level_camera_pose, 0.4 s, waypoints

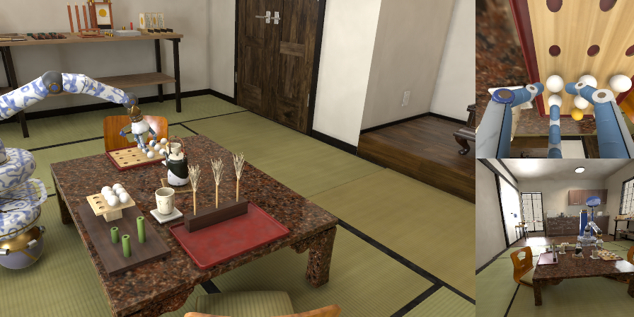R -437 700 1710, 22 97 14, -7 -13 99, 40, tips 0 -28 146, 24 14 146, -25 14 146. Base. Camera 1099, 1 40 91, 100 -2 0
R391675677522597514493487599040t500500500i500500500m500500500 B500500500

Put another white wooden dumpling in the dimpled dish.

R393685679522597514493487599042t500499500i501500501m501500500
